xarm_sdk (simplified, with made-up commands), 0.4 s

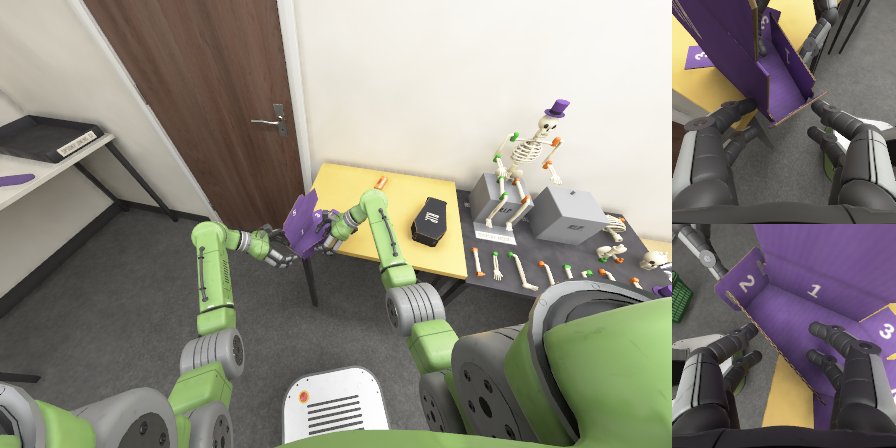R 560 -33 848, 10 64 -76, 99 -15 -1, 55, tips 18 -36 147, 18 36 146, -18 35 146, -18 -36 146. L 538 79 849, 9 -76 -64, -99 -12 0, 60, tips 18 38 146, 18 -38 146, -18 -38 147, -18 38 147. Base. Camera 105 -12 1517, 61 -10 -78, -16 -99 0
right.set_servo_cartesian([559.7, -32.5, 848.0, -179.6, -40.1, 80.9])
right.set_gripper_position(374)
right.move_thumb(18.4, -35.8, 146.8)
right.move_index(18.4, 35.7, 146.2)
right.move_middle(-18.4, 35.4, 146.4)
right.move_ring(-18.4, -35.8, 146.3)
left.set_servo_cartesian([538.3, 79.5, 849.4, -179.9, -50.1, -83.2])
left.set_gripper_position(402)
left.move_thumb(18.2, 37.8, 146.4)
left.move_index(18.4, -37.8, 146.1)
left.move_middle(-18.4, -37.8, 146.7)
left.move_ring(-18.4, 37.8, 146.7)
base.move(0.0, 0.0, 0.0)

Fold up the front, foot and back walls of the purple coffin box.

right.set_servo_cartesian([555.4, -32.4, 834.4, -176.7, -39.8, 79.1])
right.set_gripper_position(364)
right.move_thumb(18.8, -34.4, 146.6)
right.move_index(18.4, 36.0, 146.2)
right.move_middle(-18.4, 31.9, 148.4)
right.move_ring(-18.4, -36.1, 146.3)
left.set_servo_cartesian([548.9, 73.0, 848.9, -179.9, -50.1, -83.2])
left.set_gripper_position(397)
left.move_thumb(18.1, 37.1, 146.4)
left.move_index(18.4, -37.9, 147.1)
left.move_middle(-18.4, -37.4, 146.2)
left.move_ring(-18.4, 38.0, 146.2)
